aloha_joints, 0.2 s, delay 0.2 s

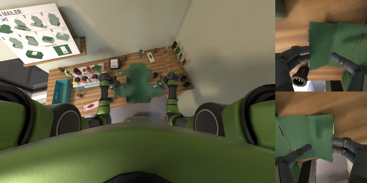R joints 9 0 91 36 -96 83, 459 -225 37, 0 -7 -100, 0 -100 7, 47, tips 0 -31 129, 12 33 131, -12 33 131. L joints 6 -1 92 36 -94 86, 453 207 37, 0 7 -100, 1 -100 -7, 47, tips 0 31 129, 12 -33 131, -12 -33 131. Torso joints 710. Base. Head 0 69. Camera 88 0 910, 36 0 -93, 0 -100 0
[0.111, -0.018, 1.605, 0.627, -1.643, 1.499, 0.37, 0.000, 0.031, 0.129, 0.012, -0.033, 0.131, -0.012, -0.033, 0.131, 0.155, 0.004, 1.583, 0.622, -1.675, 1.450, 0.38, 0.000, -0.031, 0.129, 0.012, 0.033, 0.131, -0.012, 0.033, 0.131, 0.710, 0.000, 0.000, 0.000, -0.001, 1.200]

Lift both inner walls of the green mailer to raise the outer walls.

[0.221, 0.008, 1.531, 0.743, -1.692, 1.398, 0.29, 0.000, 0.031, 0.129, 0.012, -0.023, 0.129, -0.012, -0.022, 0.128, 0.265, 0.039, 1.495, 0.740, -1.734, 1.349, 0.29, 0.000, -0.032, 0.129, 0.012, 0.022, 0.128, -0.012, 0.023, 0.128, 0.710, 0.000, 0.000, 0.000, -0.001, 1.199]
